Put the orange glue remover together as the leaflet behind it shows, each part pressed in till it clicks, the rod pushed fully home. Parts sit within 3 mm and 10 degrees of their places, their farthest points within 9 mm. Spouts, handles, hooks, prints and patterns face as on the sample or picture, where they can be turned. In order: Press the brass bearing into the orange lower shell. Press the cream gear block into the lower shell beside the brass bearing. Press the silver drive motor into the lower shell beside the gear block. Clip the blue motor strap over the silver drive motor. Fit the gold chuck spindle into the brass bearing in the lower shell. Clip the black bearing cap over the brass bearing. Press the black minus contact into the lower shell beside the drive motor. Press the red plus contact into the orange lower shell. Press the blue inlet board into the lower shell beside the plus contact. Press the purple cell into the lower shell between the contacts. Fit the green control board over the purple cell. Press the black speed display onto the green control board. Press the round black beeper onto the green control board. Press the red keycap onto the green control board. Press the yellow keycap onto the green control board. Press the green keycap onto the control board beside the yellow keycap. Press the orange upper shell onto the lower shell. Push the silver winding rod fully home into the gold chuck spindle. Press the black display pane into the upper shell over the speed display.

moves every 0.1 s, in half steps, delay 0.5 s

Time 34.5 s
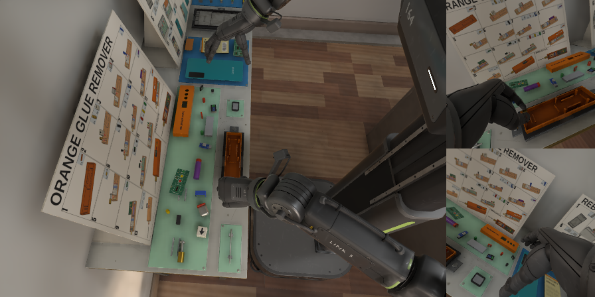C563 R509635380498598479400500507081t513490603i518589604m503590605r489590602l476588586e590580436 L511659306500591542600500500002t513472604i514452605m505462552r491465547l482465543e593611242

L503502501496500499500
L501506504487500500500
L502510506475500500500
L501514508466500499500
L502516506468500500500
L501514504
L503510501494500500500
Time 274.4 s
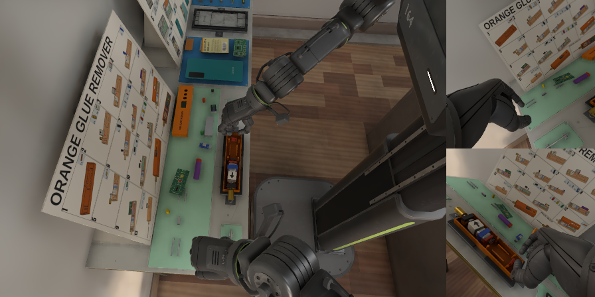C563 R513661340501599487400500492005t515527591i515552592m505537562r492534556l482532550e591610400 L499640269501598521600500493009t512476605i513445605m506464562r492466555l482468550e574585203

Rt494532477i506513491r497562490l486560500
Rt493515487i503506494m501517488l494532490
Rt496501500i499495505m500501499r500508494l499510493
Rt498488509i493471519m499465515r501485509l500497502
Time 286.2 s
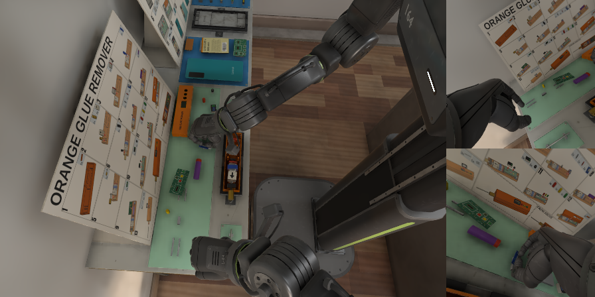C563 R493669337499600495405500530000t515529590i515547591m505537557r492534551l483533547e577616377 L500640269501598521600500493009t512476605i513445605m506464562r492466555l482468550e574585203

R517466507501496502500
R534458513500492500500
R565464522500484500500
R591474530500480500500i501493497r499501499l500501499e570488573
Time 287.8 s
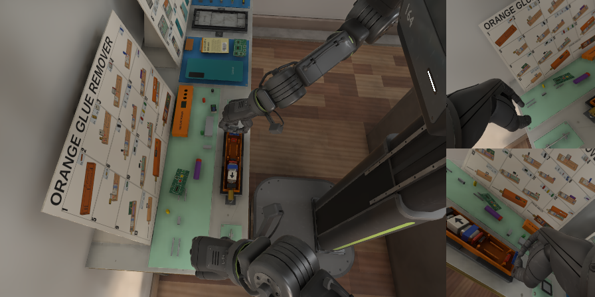C563 R513663343499600495401500514001t515529590i515547592m505538553r491535547l481536543e594613393 L499640269501598521600500493009t512476605i513445605m506464562r492466555l482468550e574585203

R500508500498498501500
R500516500497496499500
R503524501497494499500
R503524503
R501520504
R501512504
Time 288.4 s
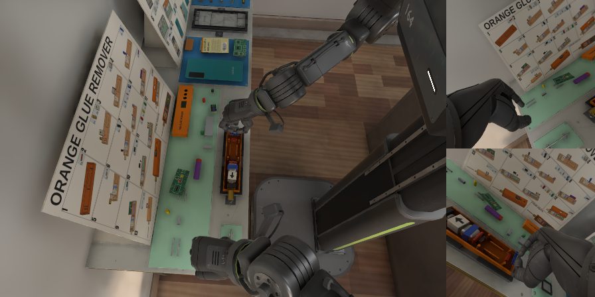C563 R513663343499600495401500514001t515529590i515547592m505538553r491535547l481536543e594613393 L500640269501598521600500493009t512476605i513445605m506464562r492466555l482468550e574585203

hold
hold
R503502501
hold
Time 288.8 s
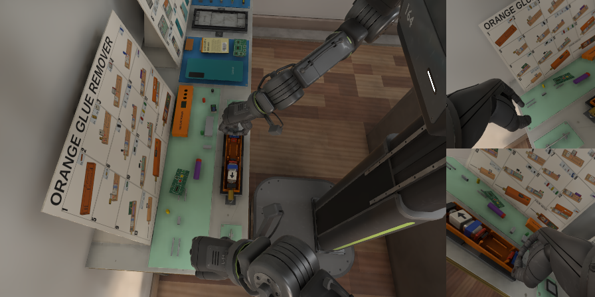C563 R513666343500600494401500511001t515529590i515547592m505538553r491535547l481536543e593613393 L499640269501598521600500493009t512476605i513445605m506464562r492466555l482468550e574585203

hold
Rt500505498i501495497r500501500
Rt500502499i500498499r500501500
Rt500499500i500501500r500499500
Ri500502500r500499500
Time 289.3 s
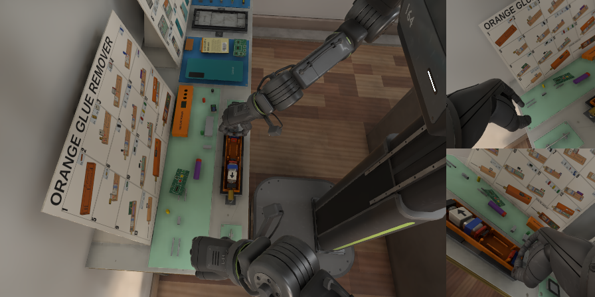C563 R513667343500600494401500511001t515529590i515547592m505538553r491535547l481536543e593613393 L500640269501598521600500493009t512476605i513445605m506464562r492466555l482468550e574585203

Rt500498500i500503500
Rt500497500i499504501
Rt500496500i499504501
Rt500496500i499504501
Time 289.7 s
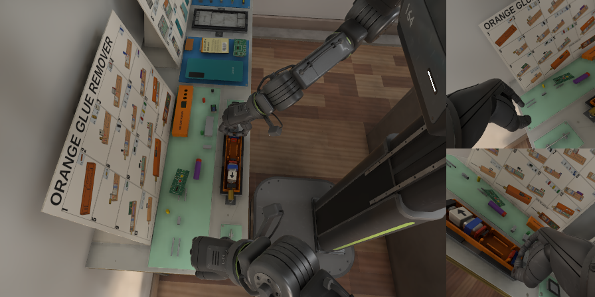C563 R513668343500600494401500511001t514529591i515547592m505538553r491536547l482536543e593613393 L500640269501598521600500493009t512476605i513445605m506464562r492466555l482468550e574585203

R501500502i499504501
R501498502t500497501
R501494502
R501484502t500500501m500499510r500499508l501497508
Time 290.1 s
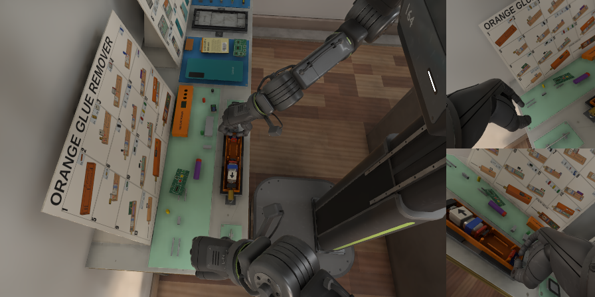C563 R513668343500600494401500511004t515527590i515549591m505538553r491535547l482536542e593613393 L500639269501598521600500493009t512476605i513445605m506464562r492466555l482468550e574585203

R501474502t500501500i500499500
R504466501494500502500t500504498i501496498m500500506r500500505l501499505
R506468500490500501500t500506497i501494497m500500498r500501498l500500498
R508476499488500502500t500502500i500501500m500500501r500500502l500500501
R506486500490500501500r500500502l500500501
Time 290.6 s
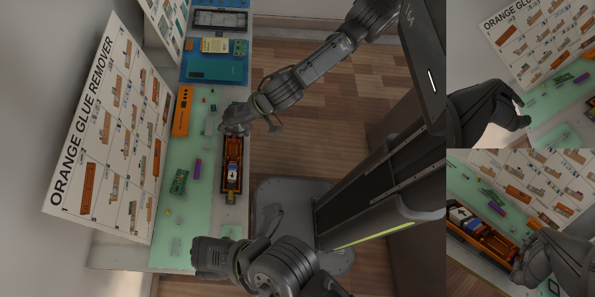C563 R513667343500600494401500511009t515523591i515552592m505538553r491535547l482535543e593613393 L500640269501598521600500493009t512476605i513445605m506464562r492466555l482468550e574585203

Rm500500502r500499503
Rm500500501r500500501l500500501
R502498499498500501500
hold
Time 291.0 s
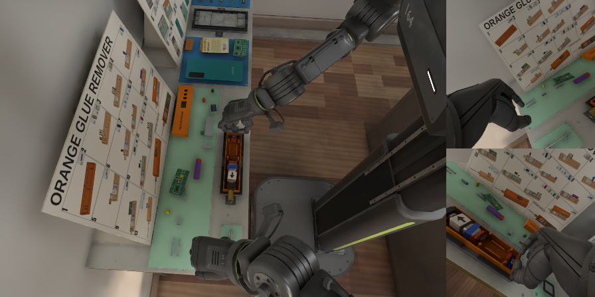C563 R513663343499600492401500511004t515527589i515549590m505537560r491534553l482533549e594612394 L499640269501598521600500493009t512476605i513445605m506464562r492466555l482468550e574585203

hold
hold
Ri500501500
Rt510504502i499509505m499501503r500500501
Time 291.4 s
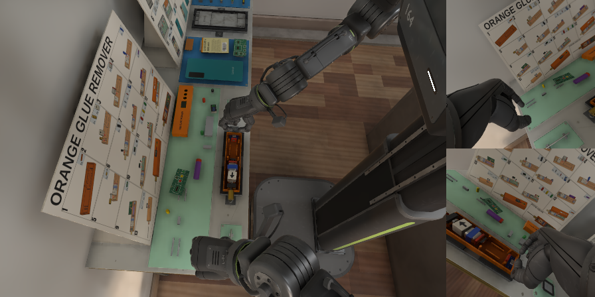C563 R514661343499599488401500511005t515527590i515552591m506536562r492534556l482533550e595611396 L499640269501598521600500493009t512476605i513445605m506464562r492466555l482468550e574585203

Rt529518499i499527509m498509527r500500514l500500504
Rt538532490i503554499m498545543r497522540l497507525
Rt530543478i505553489m498583524r494566539l489536537
Rt508545471i507538482m500582496r494582513l483564519
Rt493532479i506517488m501550480r497562490l485560499
Rt489517488i503504497m501511492l493530490
Rt494502500i499493507m500495504r500507494l499507495
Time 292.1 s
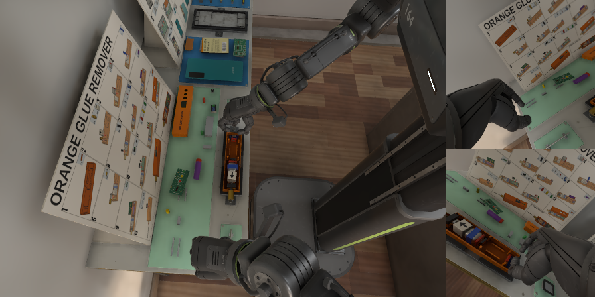C563 R514661343499599487401500511006t526531593i514562597m505537570r492533559l482533551e595611396 L500640269501598521600500493009t512476605i513445605m506464562r492466555l482468550e574585203

Rt497488508i493468521m499464517r501484510l500497502
Rt492476512i492443522m500427502r503441510l506468509
Rt482466508i496437513m502423471r506421482l514441493
Rt475464498i499452501m502450461r505439460l515444472
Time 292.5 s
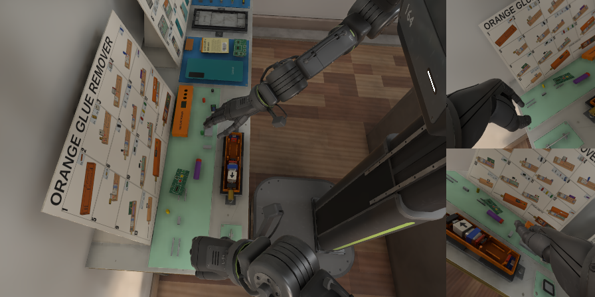C563 R514661343499599487401500511027t555582565i521618584m503624591r485610592l466590583e595611396 L500640269501598521600500493009t512476605i513445605m506464562r492466555l482468550e574585203

Rt480473496i501475497r503475460l516472464
Rt487484495i500491498l506495478
Rt495495498i501496499m500499495r500500493
R501500502t497498498i500497499m501500496l500500497
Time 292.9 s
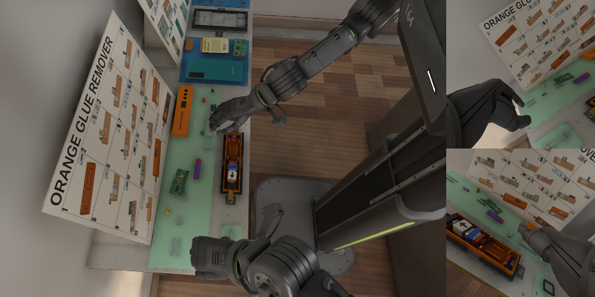C563 R514661343499599487401500511000t542570573i514577607m503568603r487577601l467576587e595611396 L500640269501598521600500493009t512476605i513445605m506464562r492466555l482468550e574585203

hold
R501502502t499499499m500500498
R503504501
R503504501
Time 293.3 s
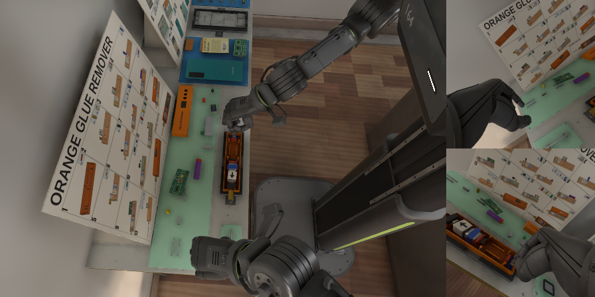C563 R514661343499599488401500511000t521539570i514544606m505537567r491534558l481533553e595611396 L500640269501598521600500493009t512476605i513445605m506464562r492466555l482468550e574585203

hold
hold
hold
R503504501
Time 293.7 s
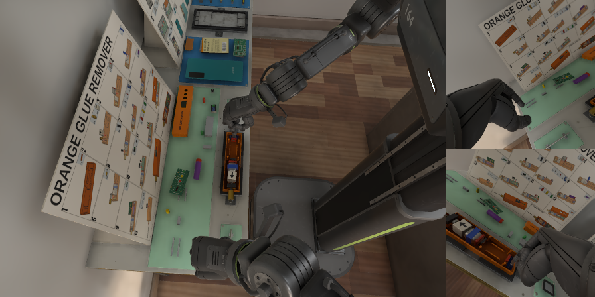C563 R514662343499599488401500511000t518537568i514540604m505537563r491534556l481533550e595611396 L500640269501598521600500493009t512476605i513445605m506464562r492466555l482468550e574585203

R503508501
R503514501
R503516501
R503516501
R501514502
